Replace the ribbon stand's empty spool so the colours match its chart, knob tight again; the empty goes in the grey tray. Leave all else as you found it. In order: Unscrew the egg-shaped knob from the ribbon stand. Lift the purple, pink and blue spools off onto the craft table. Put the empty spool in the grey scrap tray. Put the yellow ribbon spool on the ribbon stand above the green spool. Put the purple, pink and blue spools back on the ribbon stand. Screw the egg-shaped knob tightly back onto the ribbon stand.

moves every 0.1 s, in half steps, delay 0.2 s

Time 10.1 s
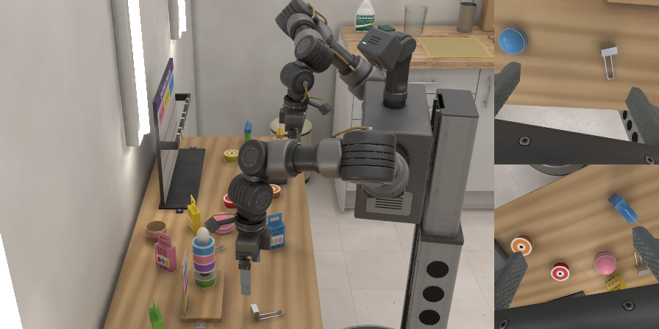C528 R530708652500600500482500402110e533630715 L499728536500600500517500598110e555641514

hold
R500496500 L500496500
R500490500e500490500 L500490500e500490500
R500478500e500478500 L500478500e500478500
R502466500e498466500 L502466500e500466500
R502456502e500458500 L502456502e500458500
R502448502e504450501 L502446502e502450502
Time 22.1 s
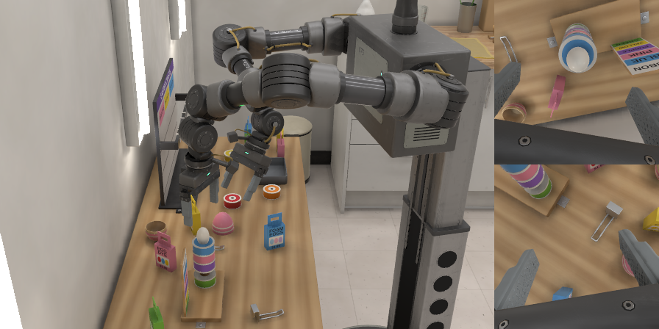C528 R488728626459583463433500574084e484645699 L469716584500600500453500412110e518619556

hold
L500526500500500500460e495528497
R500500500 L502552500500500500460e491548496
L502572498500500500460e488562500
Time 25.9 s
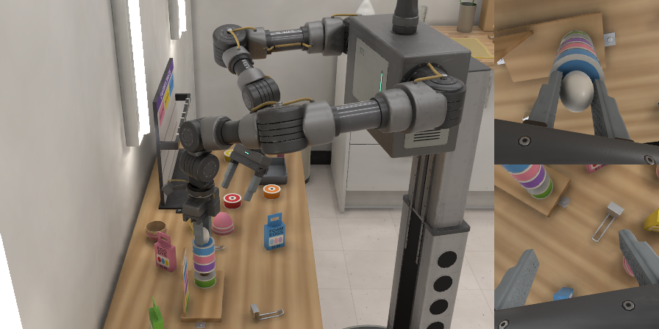C528 R488728626459583462433500574084e484645699 L469736583500600500531500595031e516644553

L500500500500428500500
hold
hold
hold
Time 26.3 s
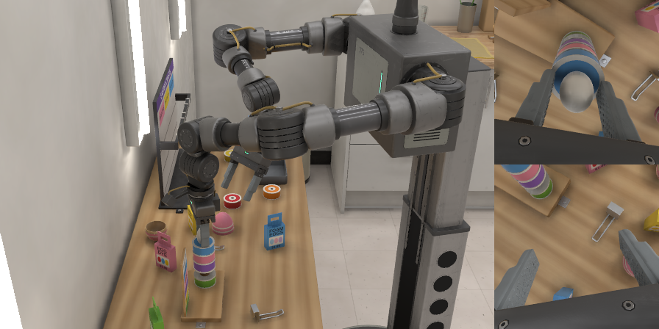C528 R488728626459583462433500574084e484646699 L469736583500600500471500596047e517647553

hold
L500500500500546500500e497484504
L500500500500592500500
L500498502500618500500
L502498500500622500500e496468507
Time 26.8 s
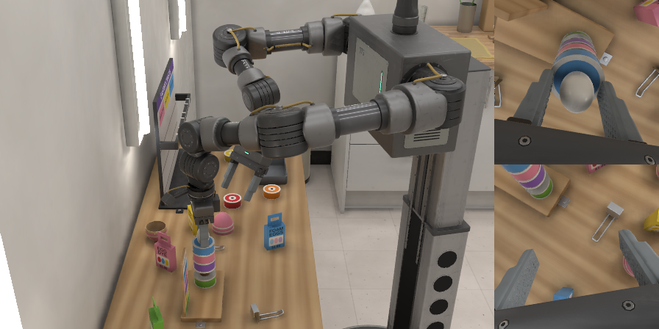C528 R488728626459583462433500574084e484646699 L469736583500600500489500599047e516646553

L502500500500622500500
L500498500500620500500
L500500502500620500500
L500498500500620500500
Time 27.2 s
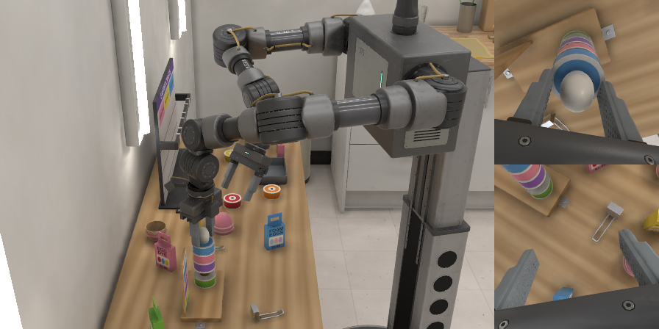C528 R488728626459583462433500574084e484645699 L469736583500600500566500575047e516640554

L500500500500620500500
L500498500500622500500e499492504
L502500500500620500500e500502498
L500500498500620500500e500500498
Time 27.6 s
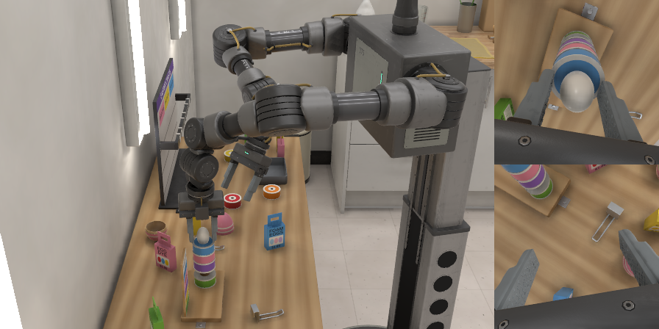C528 R488728626459583462433500574084e484646699 L469736583500600500600500502047e515635557

L500500498500620500500e500500500
L500500500500622500500e500504500
L500500502500622500500e500506500
L500500500500622500500
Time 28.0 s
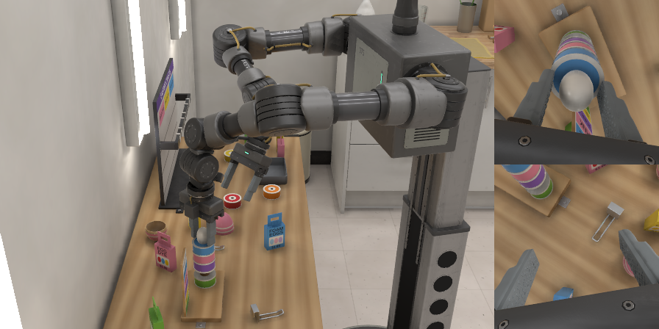C528 R488728626459583462433500574084e484646699 L469736583500600500569500428047e515635557

L500500500500620500500e500498502
L502498500500622500500e500498498
L502500500500622500500e500500498
L500500500500622500500e500498500
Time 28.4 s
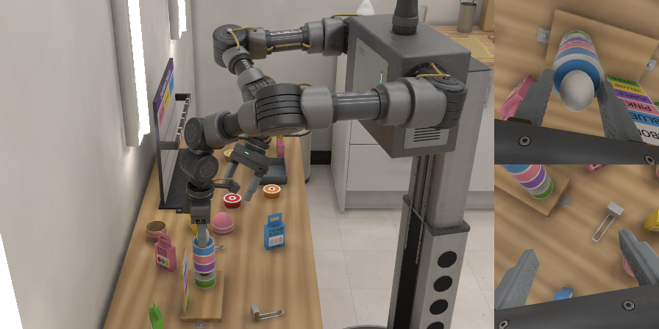C528 R488728626459583462433500574084e484646699 L469736583500600500503500400047e515635557

L500500500500620500500e500504498
L500498500500620500500e501502496
L500500500500622500500e500498500
L500500500500622500500e500496500
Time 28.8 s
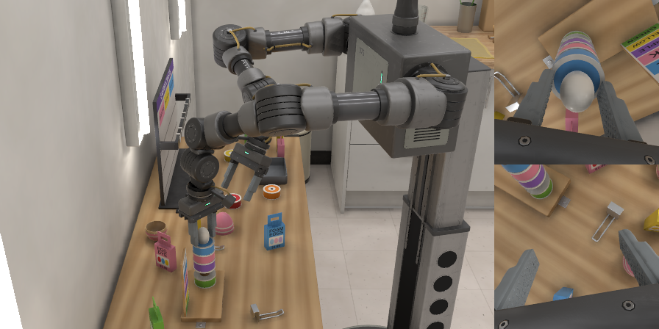C528 R488728626459583462433500574084e484646699 L469736583500600499428500430047e515635557

L500500500500620498500e498500498
L500498500500614498500
L500500500500576500500
L500500502500532500500
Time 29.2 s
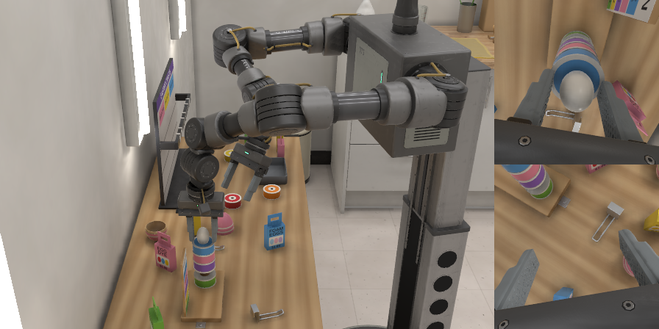C528 R488727626459583462433500574084e484646699 L469736583500600500401500516047e515635557

hold
L500500500500500500472
L502500498
hold
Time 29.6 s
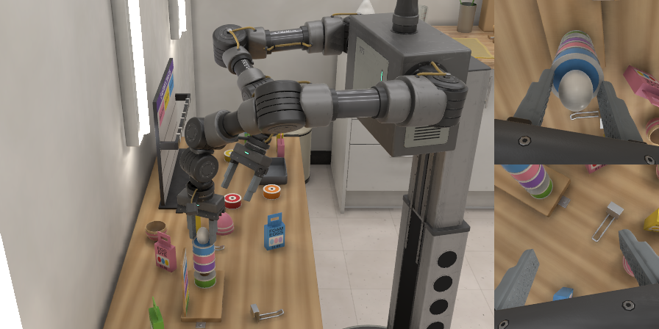C528 R488728626459583462433500574084e484646699 L469736583500600500408500539047e515634558

hold
hold
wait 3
L500498500500454500500
L500498500500408500500
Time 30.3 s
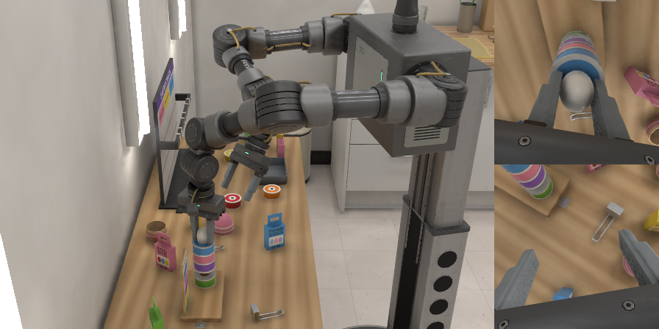C528 R488728626459583462433500574084e484646699 L469736583500600500408500539031e515634558

L500498500500382500500
L500498500500378500500
L500498500500380500500
L500498500500380500500
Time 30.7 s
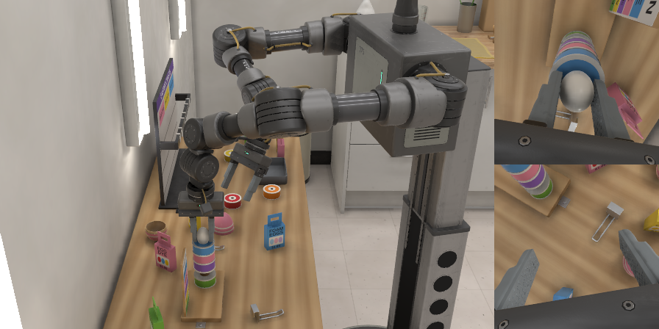C528 R488728626459583462433500574084e484646699 L469736583500600500401500490031e515637556

L500498500500378500500
L500498500500378502500e504514493
L500498500500378502500e499506496
L500498500500380500500e502502498
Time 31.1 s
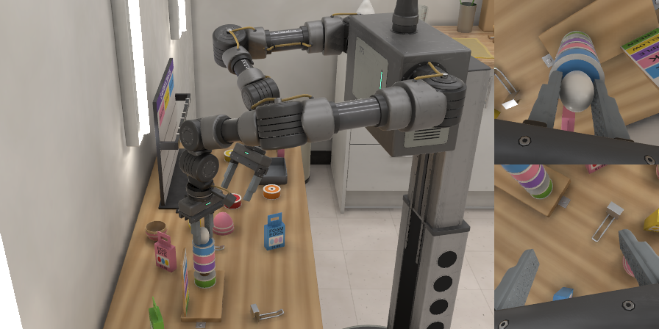C528 R488728626459583462433500574084e484646699 L469736583501600500440500420031e516643554

L502498500500380500500e498496500
L502498500500380500500
L502498500500380500500e500500498
L502498500500380500500e498492502
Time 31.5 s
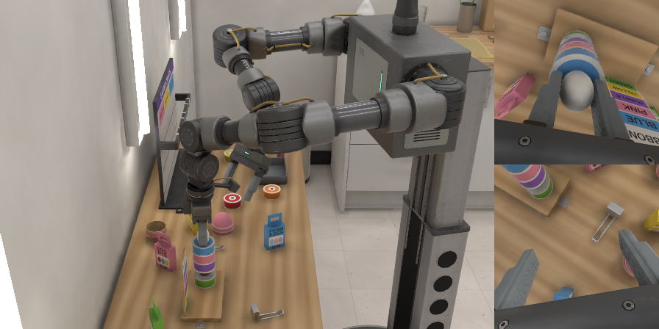C528 R488728626459583462433500574084e484646699 L469736583500600500520500402031e516644553

L502498500500380500500
L502498500500378500500e500502498
L500498500500378500500e500502500
L500498500500380500500e500496502
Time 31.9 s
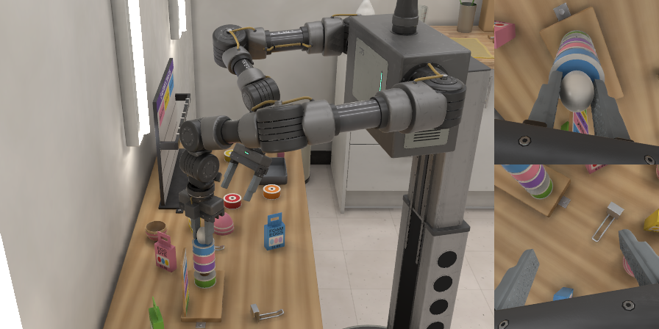C528 R488728626459583462433500574084e484646699 L469736583500600500585500448031e516644553

L500498500500380500500e500494502
L500498500500380500500e498494502
L500498500500380500500
L500498500500378500500e498502500
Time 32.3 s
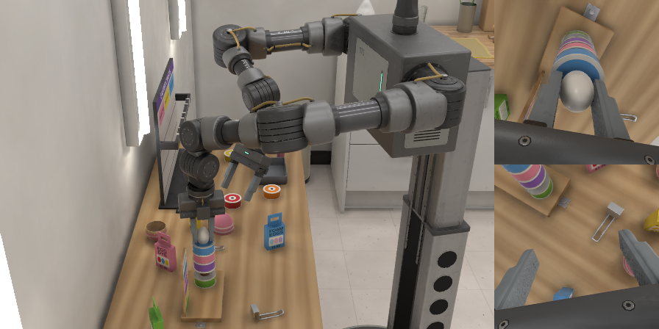C528 R488728626459583462433500574084e484646699 L469736583500600500598500518031e516644553

L500498500500378500500e500498500
L500498500500378500500e498494502
L500498500500378500500
L500498500500386500516
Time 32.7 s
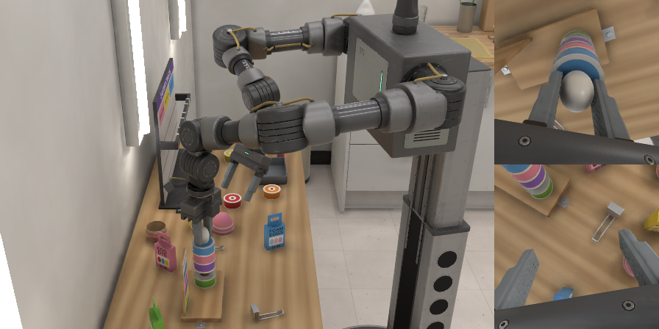C528 R488728626459583462433500574084e484646699 L469736583500600500544500590031e516644553

L500498500500424500500
L500498500500468500500
hold
L502500502500500500500
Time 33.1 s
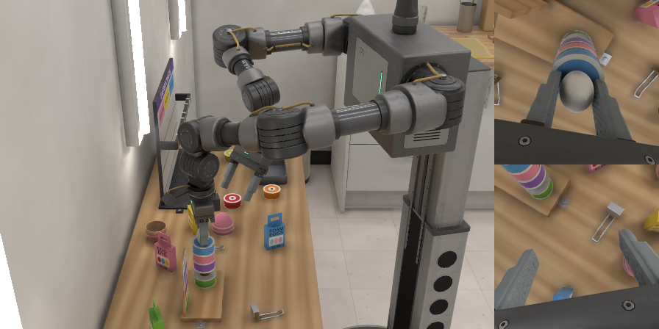C528 R488728626459583462433500574084e484646699 L469736583500600500473500596040e517647552

hold
hold
hold
L500500500500546500500e497476505
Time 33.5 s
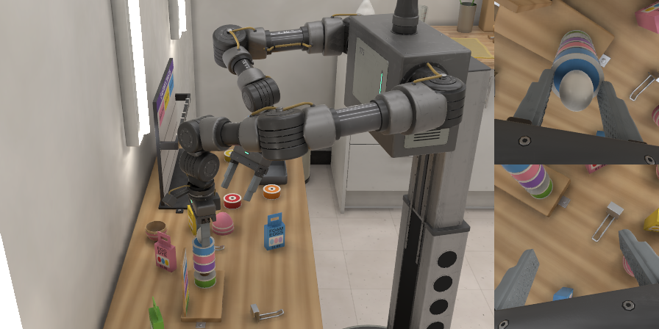C528 R488728626459583462433500574084e484646699 L469736583500600500471500596047e517647552

L500500500500592500500
L500498500500618500500
L502500500500622500500
L500500500500622500500
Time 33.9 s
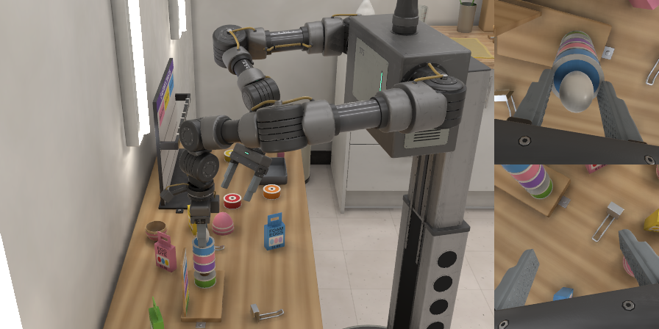C528 R488728626459583462433500574084e484646699 L469736583500600500510500600047e516643553

L500500500500620500500e496468509
L500500500500622500500
L500498500500620500500
L500498500500618500500e499488504
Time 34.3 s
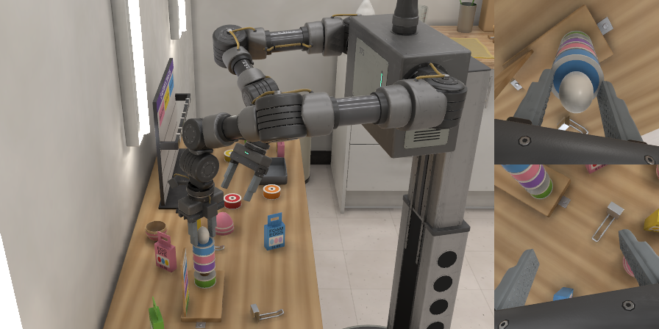C528 R488728626459583462433500574084e484646699 L469736583500600500581500559047e516639555

L500498500500620500500e500498500
L500500500500622500500
L500500498500622500500e500498500
L500500500500620500500e500504500
